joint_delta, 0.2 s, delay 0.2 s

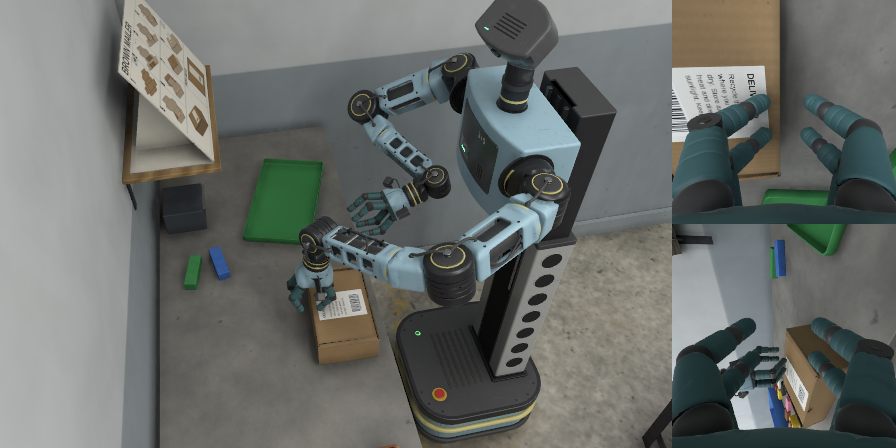R joints 61 26 -113 134 -21 -107 -78, 385 -32 137, 93 9 -35, -35 -2 -94, 49, tips 19 -33 131, 19 33 131, -19 33 131, -19 -33 131. L joints 89 35 -103 86 84 -71 -129, 546 158 91, 13 0 -99, 99 -3 13, 29, tips 19 25 131, 19 -20 130, -19 -20 130, -19 25 131. Torso joints 725. Base. Camera 651 1031 1249, -13 -69 -72, -98 20 -1

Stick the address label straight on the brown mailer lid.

R500500500500500500500501t500500500i500500500m500500500r500500500 L503504501508497500505522t500508500i500484501m500485501r500508500 B500500500
